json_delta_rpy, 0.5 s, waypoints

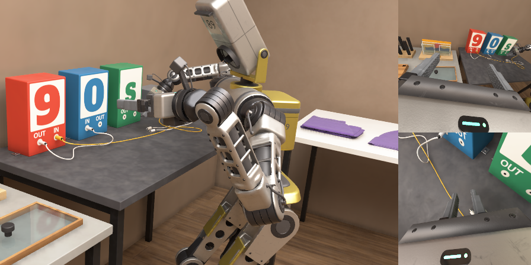R 304 -544 93, 63 15 -76, 24 -97 0, 30. L 403 366 353, 58 -80 -16, -81 -59 -2, 110. Base. Camera 504 1348 580, -22 -93 -28, -97 21 9

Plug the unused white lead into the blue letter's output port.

{"right": {"position": {"x": -78.7, "y": -50.3, "z": -9.2}, "rotation": {"roll": 0.2, "pitch": 0.0, "yaw": 23.7}}, "left": {"position": {"x": 0.0, "y": -0.1, "z": 0.2}}, "base": {"forward": 0.2, "left": -0.1, "turn_left": 0.0}}
